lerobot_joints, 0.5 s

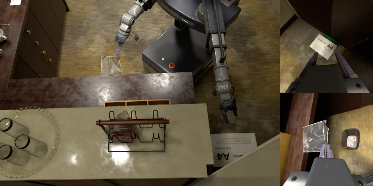R joints -10 11 11 0 -48 60, 623 -68 762, 66 12 -74, -54 -61 -58, 2. L joints 44 67 91 -21 -68 46, 460 677 731, 4 50 -87, 100 -8 0, 58. Torso joints 448. Camera 1054 691 2046, -25 -34 -91, -70 71 -7
{"right_j1.pos": -10.0, "right_j2.pos": 10.7, "right_j3.pos": 10.7, "right_j4.pos": 0.1, "right_j5.pos": -47.7, "right_j6.pos": 59.7, "right_grip.pos": 2, "left_j1.pos": 44.2, "left_j2.pos": 66.7, "left_j3.pos": 91.5, "left_j4.pos": -20.8, "left_j5.pos": -68.0, "left_j6.pos": 45.6, "left_grip.pos": 73, "t1.pos": 448.1}

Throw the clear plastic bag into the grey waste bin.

{"right_j1.pos": -1.6, "right_j2.pos": 29.2, "right_j3.pos": 29.2, "right_j4.pos": 0.4, "right_j5.pos": -59.5, "right_j6.pos": 50.0, "right_grip.pos": 0, "left_j1.pos": 44.1, "left_j2.pos": 66.7, "left_j3.pos": 91.4, "left_j4.pos": -20.8, "left_j5.pos": -68.0, "left_j6.pos": 45.6, "left_grip.pos": 73, "t1.pos": 448.1}
